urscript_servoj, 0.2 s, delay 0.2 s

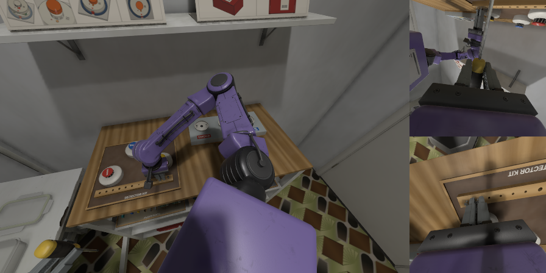R joints 111 59 50 128 -72 -79 137, 386 -217 50, 0 0 -100, 76 65 0, 8. L joints 79 74 76 122 14 -47 -103, 396 81 194, 0 -100 -6, 100 0 0, 28. Torso joints 803. Base. Head -62 49. Camera 86 -69 646, 30 -58 -76, -89 -46 0
servoj([1.9460, 1.0346, 0.8774, 2.2310, -1.2539, -1.3837, 2.3989]) # right
rq_move(234) # right
servoj([1.3845, 1.2842, 1.3268, 2.1268, 0.2431, -0.8248, -1.7926]) # left
rq_move(178) # left
set_torso([0.803])
set_base([0.000, 0.000, 0.0000])
set_head([-1.0906, 0.8562])

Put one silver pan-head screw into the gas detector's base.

servoj([2.1454, 1.1638, 0.8719, 2.3090, -1.0592, -1.5591, 2.3800]) # right
rq_move(255) # right
servoj([1.3851, 1.2849, 1.3269, 2.1301, 0.2418, -0.8215, -1.7932]) # left
rq_move(255) # left
set_base([0.000, 0.000, 0.0001])
